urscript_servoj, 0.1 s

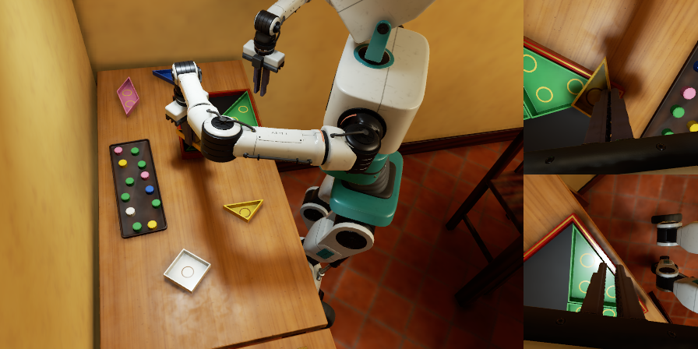R joints 93 42 -93 117 -88 88 -1, 389 -150 118, 0 0 -100, -97 23 0, 14. L joints 96 24 -104 79 -83 81 32, 528 125 89, -1 1 -100, 38 93 1, 3. Torso joints 370. Base. Camera 112 950 1096, 13 -61 -79, -95 -31 8
servoj([1.6281, 0.7352, -1.6271, 2.0475, -1.5408, 1.5353, -0.0251]) # right
rq_move(227) # right
servoj([1.6675, 0.4208, -1.8073, 1.3849, -1.4460, 1.4052, 0.5534]) # left
rq_move(250) # left
set_torso([0.370])
set_base([0.000, 0.000, 0.0000])

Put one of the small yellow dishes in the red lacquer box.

servoj([1.6276, 0.7364, -1.6268, 2.0481, -1.5405, 1.5344, -0.0257]) # right
servoj([1.6355, 0.2721, -1.7833, 1.2562, -1.4521, 1.4033, 0.3603]) # left
rq_move(255) # left
set_base([0.000, 0.000, 0.0001])
